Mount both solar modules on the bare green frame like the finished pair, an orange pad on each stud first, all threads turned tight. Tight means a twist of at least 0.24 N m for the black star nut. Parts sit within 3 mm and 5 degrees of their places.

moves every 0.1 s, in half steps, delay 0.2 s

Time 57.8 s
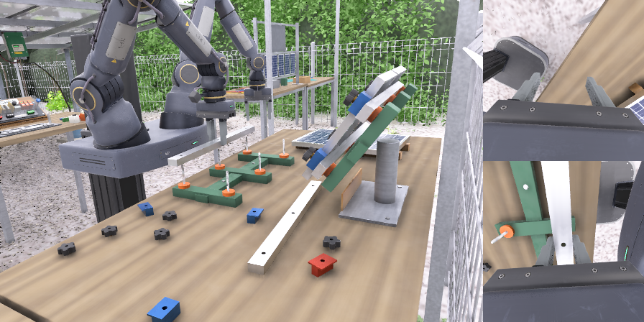C517 R479565510500600500413500550030e446460456 L515567620500600500600500499080e475441611

R497514500
R497508500
hold
hold
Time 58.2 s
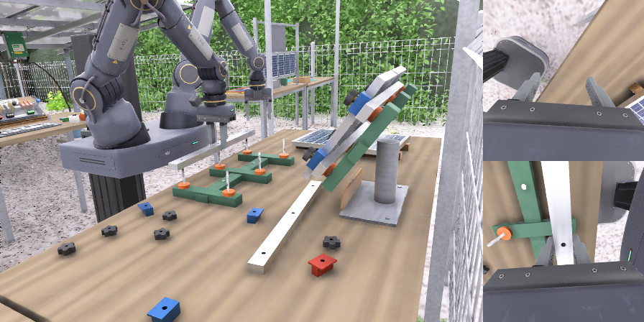C517 R479567510500600500413500550030e448461457 L515567620500600500600500499080e475441611

R497514500
R497530500
R497540500
R497544497
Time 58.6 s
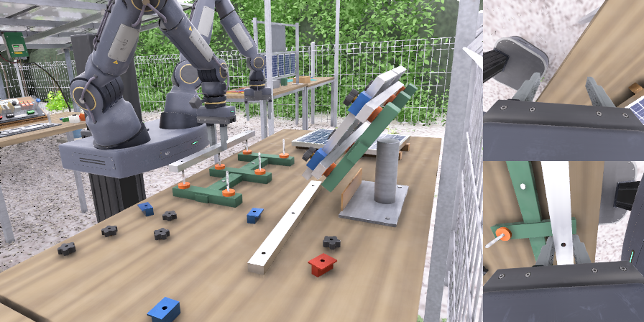C517 R479570510500600500413500550030e449462457 L515567620500600500600500499080e475441611

R497536500
R497524500500500500510
hold
hold
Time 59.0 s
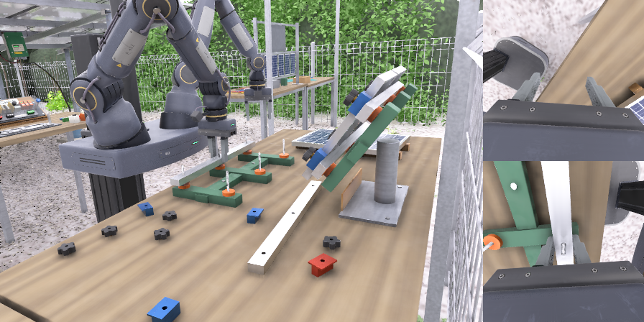C517 R479579510500600500413500550030e455466459 L515567620500600500600500499080e475441611

hold
hold
hold
R497496500500500500506
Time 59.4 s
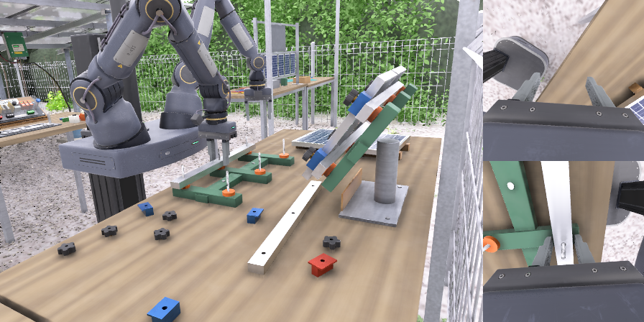C517 R479580510500600500413500550040e456467459 L515567620500600500600500499080e475441611

R497482497
R497462492
R497438470e446472467
R496428445500498500500
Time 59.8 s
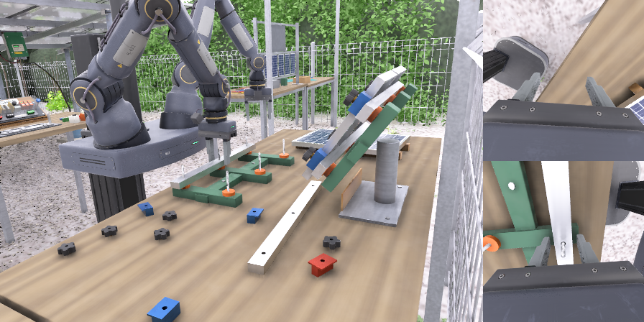C517 R479579510500600500413500550046e455466459 L515567620500600500600500499080e475441611

R497446414
R496474394500498500500
R497490381500496500500
R501498380
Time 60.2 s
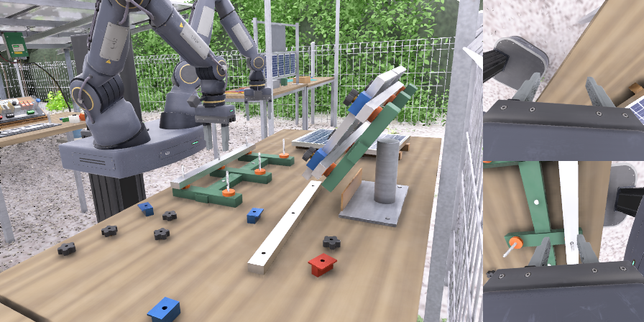C517 R479566499500600500413500549046e440459450 L515567620500600500600500499080e475441611

R507500379500498500500
R514498383499496499500e457518464
R524498384
R531500388499498501500
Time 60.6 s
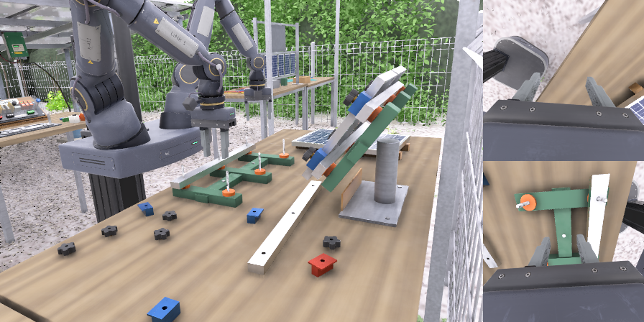C517 R479565476500600501412500548046e425460441 L515567620500600500600500499080e475441611

R538500389499498501500
R544500392499498499500
R547500394499498499500
R548498396
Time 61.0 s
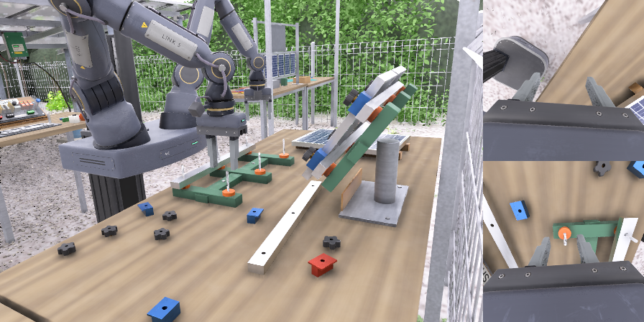C517 R487565447499600500411499546046e422466433 L515567620500600500600500499080e475441611

R551498398499498499500e529552477
R551500395
R551508395499498499500
R549516401
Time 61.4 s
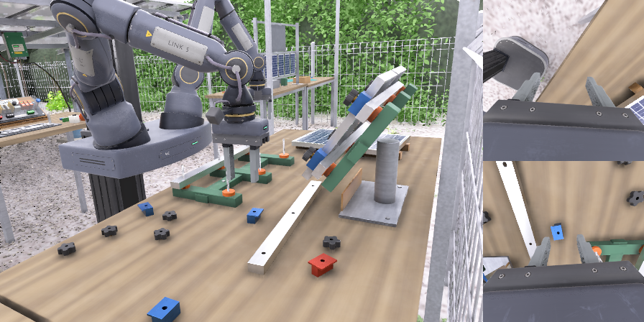C517 R497564427500600500410499545046e426476428 L515567620501600500600499499080e475441611

R539540424500498500500
R527560446
R516558474
R507544493
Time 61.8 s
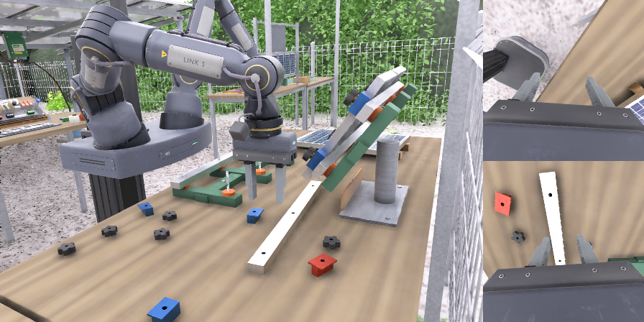C517 R509569403499600501410499543046e437490426 L515567620501600500600499499080e475441611

R501526499
R500510500
hold
hold
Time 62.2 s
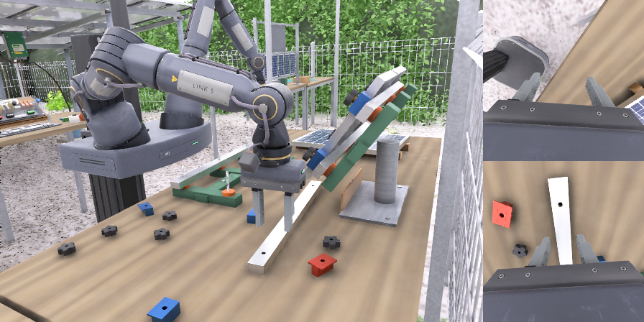C517 R511579399500600501410499543046e441498426 L515567620501600500600499499080e475441611

hold
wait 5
R497498503
hold
hold
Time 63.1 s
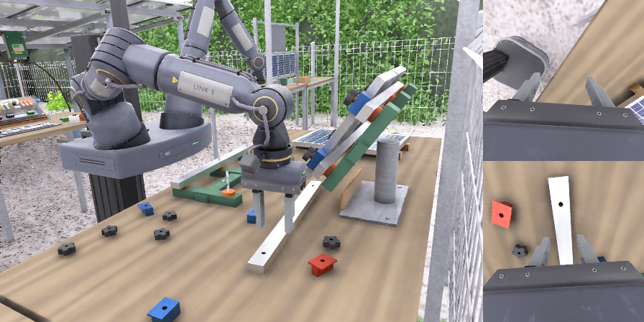C517 R511580399500600500410500543046e441498426 L515567620500600500600500499080e475441611

hold
R500510500499498499500
R500522500
R497532500
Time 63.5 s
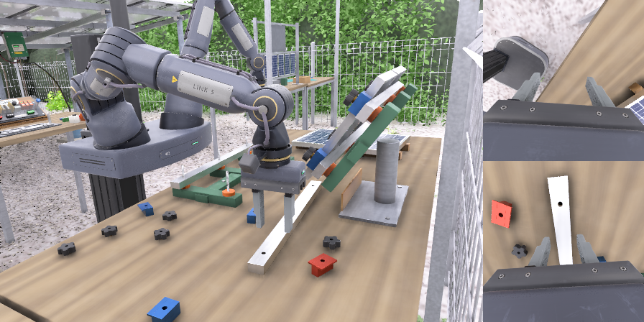C517 R511580399500600500410500543046e441498426 L515567620500600500600500499080e475441611

R497532500
R497528500
R497518500500500500460
R499506499500500500460
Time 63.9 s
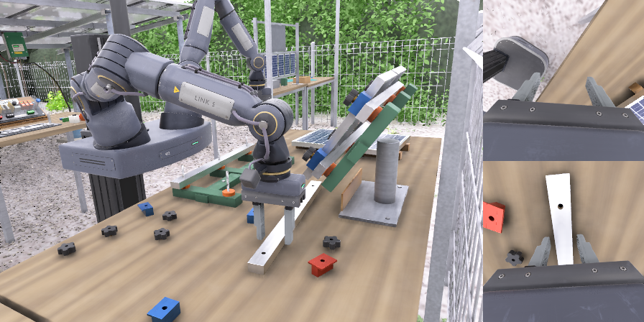C517 R511587399500600500409500542046e442501425 L515567620500600500600500499080e475441611

R500502500500500500460
R499500501
hold
R497498500499500499465
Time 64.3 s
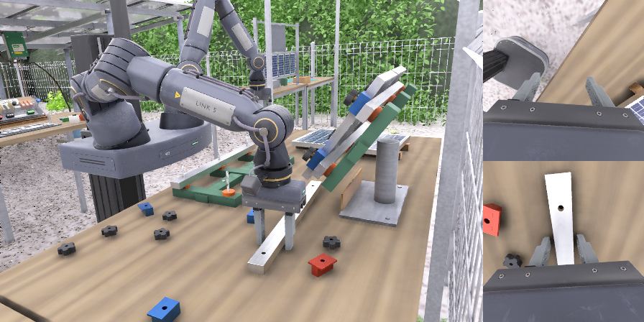C517 R511589399500600500409500542042e442503425 L515567620501600500600499499080e475441611

hold
hold
R497494500
R494484495e496500496
R486472485500500500500
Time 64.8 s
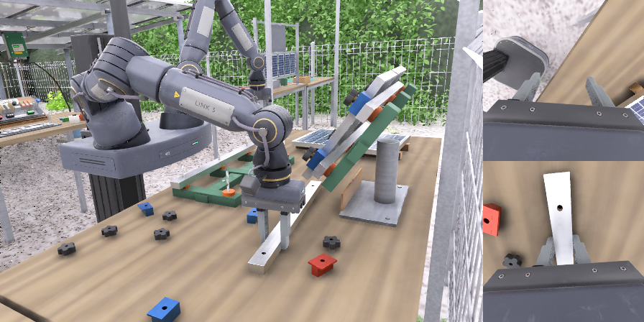C517 R511589399501600500409501542030e442502425 L515567620500600500600500499080e475441611

R466472464
R446478440
R438486431
R443490432
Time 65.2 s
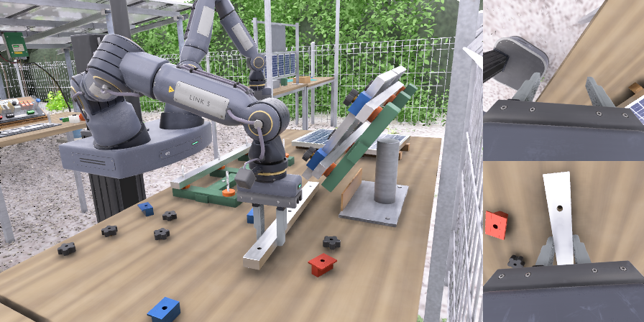C517 R507585395500600499409500542030e439501424 L515567620500600500600500499080e475441611

R458504451
R476520476
R490526491
R494520497
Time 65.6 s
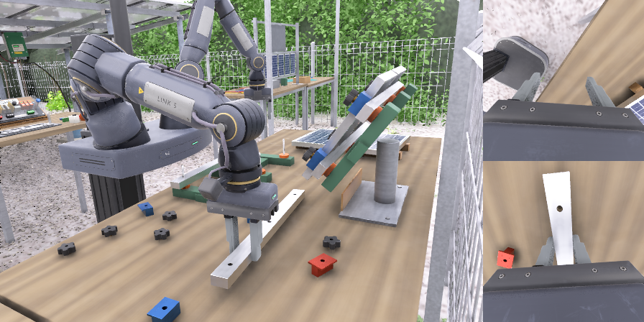C517 R496584381500600499409500542030e432501420 L515567620501600500600499499080e475441611

R499514501
hold
hold
hold
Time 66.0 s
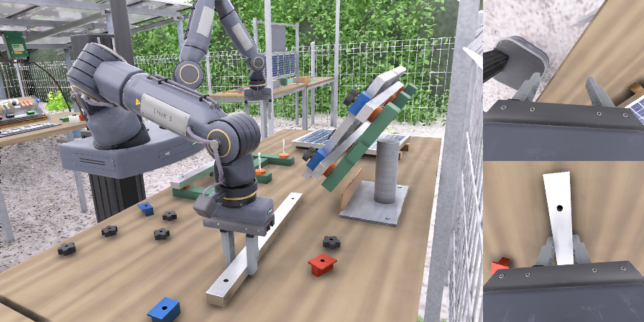C517 R495589380501600500409500542030e432505420 L515567620501600500600499499080e475441611

hold
R499498501499500501512
hold
hold
hold
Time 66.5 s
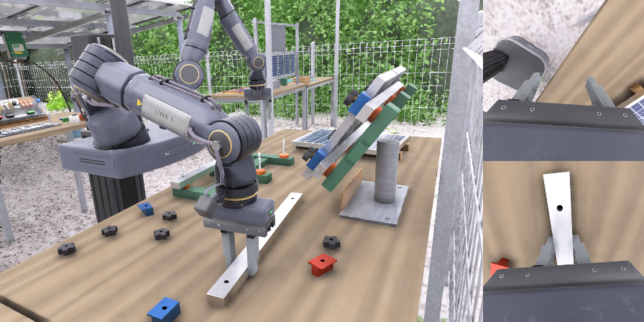C517 R495589380500600500409500542030e432505420 L515567620501600500600499499080e475441611

hold
hold
R499494501500500500504
R502480510
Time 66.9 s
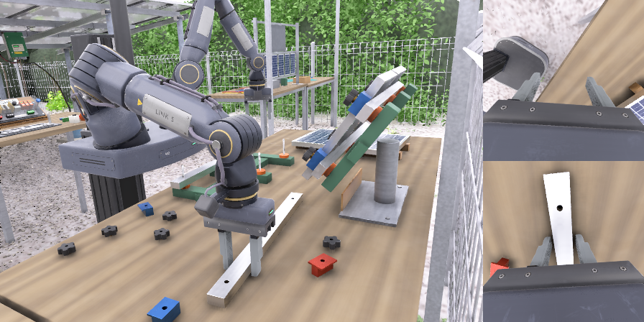C517 R495589380500600500409500542042e432505420 L515567620501600500600499499080e475441611

R510464522
R524462554e496468507
R538466586
R545470600
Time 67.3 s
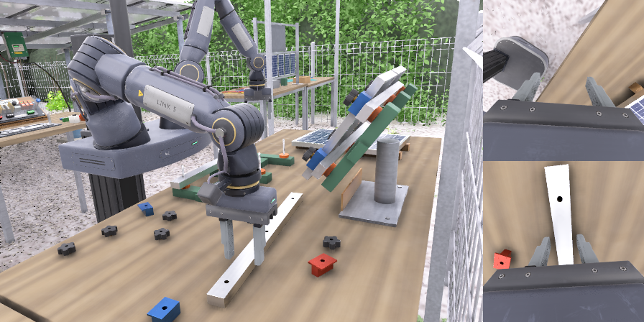C517 R497584383500600500409500542046e432502420 L515567620501600500600499499080e475441611

R542476591
R532492566
R518504543
R507508519
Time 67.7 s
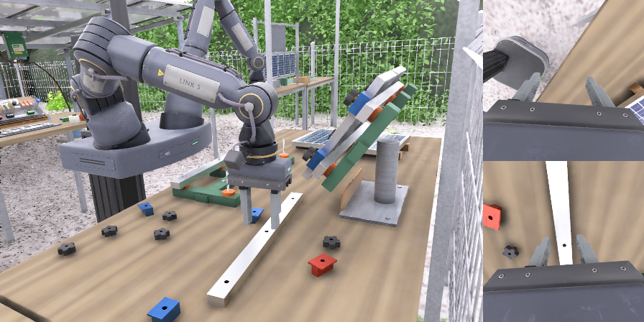C517 R505579401500600499409500542046e435493424 L515567620500600500600500499080e475441611

R500504506
hold
hold
hold
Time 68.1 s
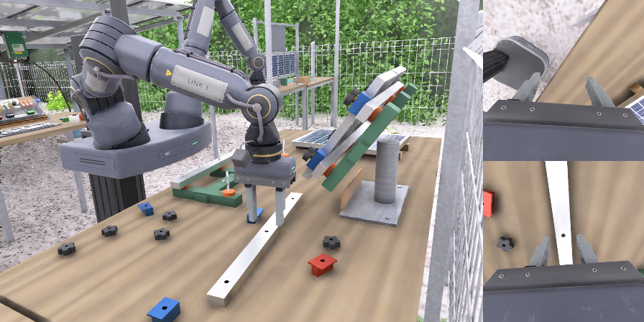C517 R508580407500600500409500542046e437493425 L515567620500600500600500499080e475441611

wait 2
R500510500
R500522500
R499530501
R497532500
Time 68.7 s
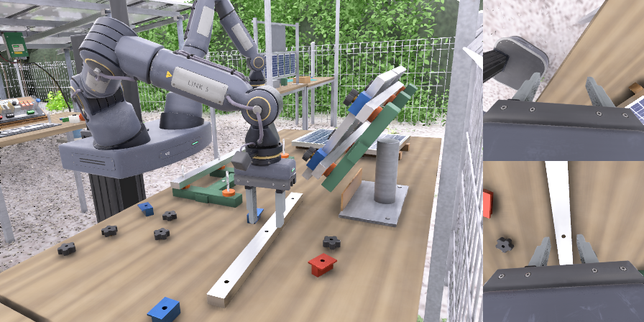C517 R508582407500600500409500542046e437493425 L515567620501600500600499499080e475441611

R499526501500500497500
R499518501501500499460
R497508500500500500460
R500502500500500500460
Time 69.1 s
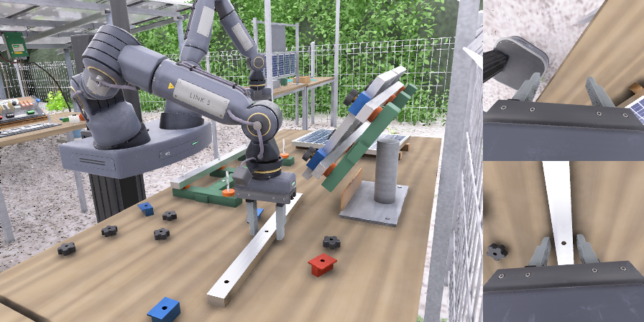C517 R508588407500600500409500542046e438497424 L515567620500600500600500499080e475441611

R499498501500500500460
hold
hold
R499494501
R499478501
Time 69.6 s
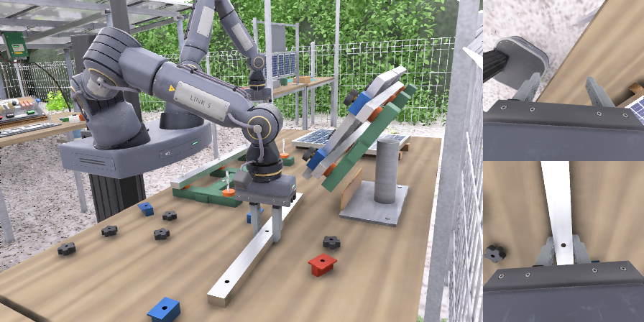C517 R508589407500600500409500542030e438498424 L515567620500600500600500499080e475441611

R499454501
R499424513e485462505
R500404533500502500500
R505418566
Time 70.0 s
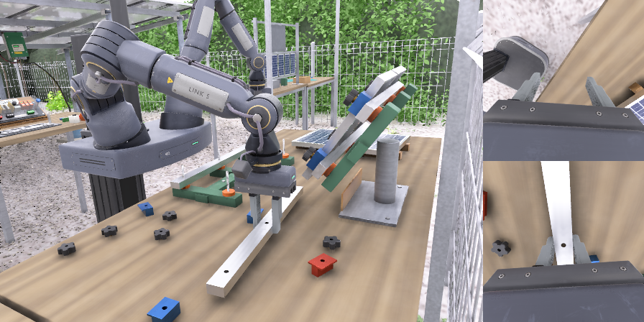C517 R508584407500600500409500542030e438495425 L515567620500600500600500499080e475441611

R509444600500502500500
R512466616500502500500
R512474621500504500500
R510478620e520474526
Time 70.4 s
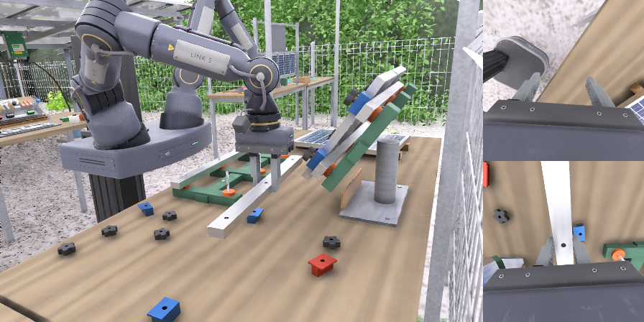C517 R509567424500600500410501544030e435483429 L515567620500600500600500499080e475442611

R509480621501502499500
R509480621501504499500
R511478623
R512478621501502501500
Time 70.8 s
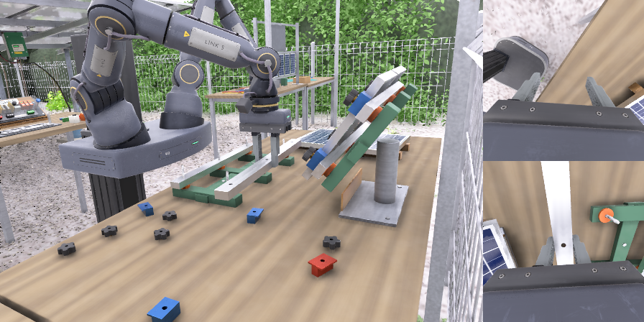C517 R512563447501600499411501546030e439475435 L515567620501600500600499499080e475441611

R512478621501502501500
R509482613500502500500e538494542
R507484600500502500500
R505496572
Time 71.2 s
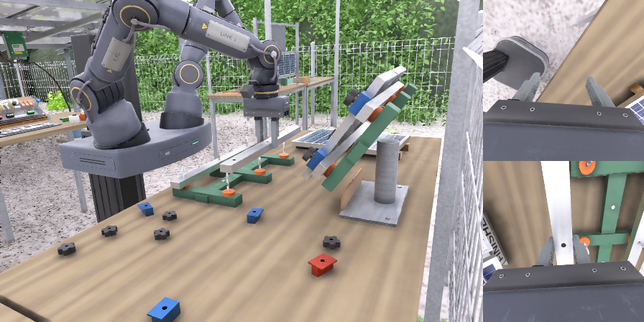C517 R514559477500600500413500549030e447470445 L515567620500600500600500499080e475441611

R504508544501502499500
R500510518
R497504503
hold
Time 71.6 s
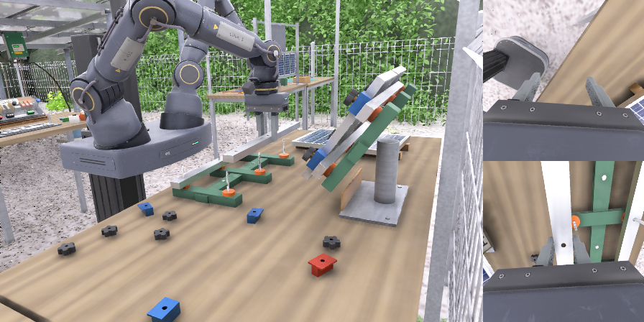C517 R516559491500600500413501550030e453471452 L515567620500600500600500499080e475442611

hold
hold
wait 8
R485506502
R472514507
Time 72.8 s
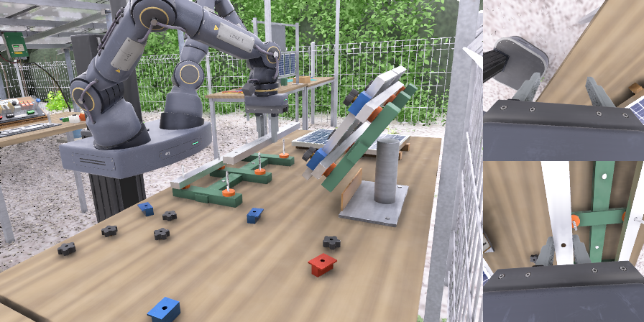C517 R516560491501600500413501550030e454471452 L515567620500600500600500499080e475442611

R466516507501500501500
R469516507
R480514504
R492510500
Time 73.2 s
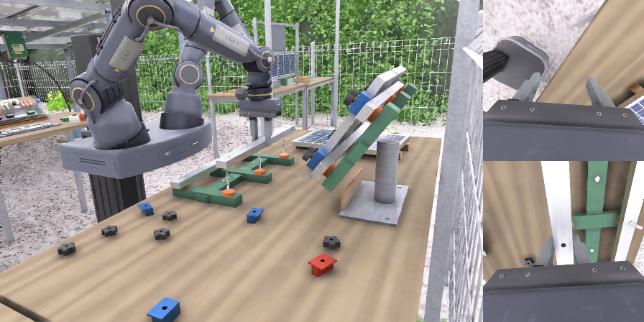C517 R510563492500600500413500550030e453470452 L515567620500600500600500499080e475442611

R497508500
R499510499
R499512499
R497514500
